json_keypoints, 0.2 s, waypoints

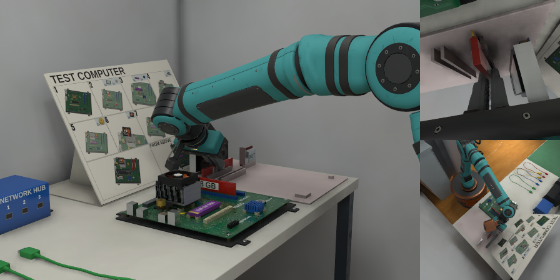R 923 88 33, 37 -65 -67, 87 49 0, 5. Camera -272 720 388, 87 -44 -22, -46 -89 -1
{"arm": {"points": [879.3, 165.9, 113.1, 912.5, 82.3, 32.7, 934.2, 94.5, 32.7]}}

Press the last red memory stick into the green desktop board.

{"arm": {"points": [879.6, 165.7, 114.5, 914.8, 83.2, 34.1, 932.3, 93.0, 34.2]}}
